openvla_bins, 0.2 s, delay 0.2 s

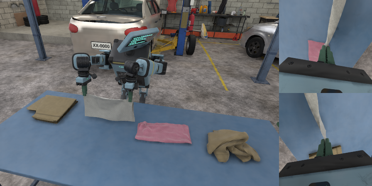R -358 5 1109, -6 93 36, -20 34 -92, 2. L -57 42 1061, -6 93 37, 20 -35 92, 2. Base. Camera 1588, 2 -86 -51

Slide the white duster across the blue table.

128 128 128 128 128 128 0 128 128 128 128 128 128 0 128 128 128
